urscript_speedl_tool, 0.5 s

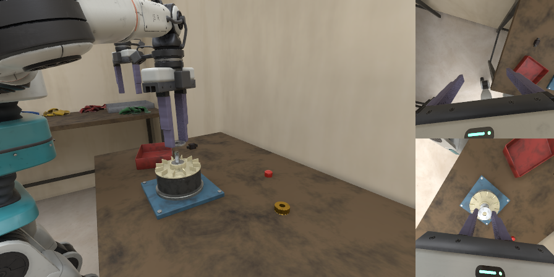R -83 148 496, 1 100 0, 52 0 85, 40. L -351 53 968, 0 100 0, 78 0 -63, 128. Base. Camera 292, -1 29 96, 100 5 0

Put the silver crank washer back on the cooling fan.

speedl(in_tool([0.003, -0.002, 0.025, 0.00, 0.00, 0.00]), a=5) # right
rq_move(255) # right
speedl(in_tool([0.000, 0.000, 0.000, 0.00, 0.00, 0.00]), a=5) # left
rq_move(0) # left
set_base([0.000, 0.000, 0.000])
